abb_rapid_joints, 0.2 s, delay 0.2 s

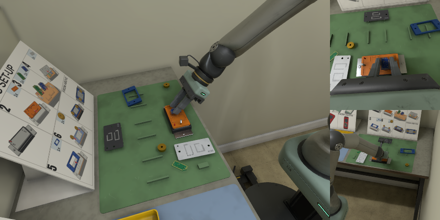R joints 80 13 40 128 63 21 81, 457 -257 46, 66 0 -75, 0 -100 0, 25. Torso joints 402. Camera 596 238 498, -15 -73 -67, -97 26 -6
MoveAbsJ [80.0,13.0,39.8,128.1,63.1,21.1,80.8], vmax, fine, tool0;
g_MoveTo 25.3;
Set_torso [402.2];

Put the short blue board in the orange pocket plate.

MoveAbsJ [80.2,13.7,40.2,128.4,64.1,20.4,79.5], vmax, fine, tool0;
g_MoveTo 21.7;
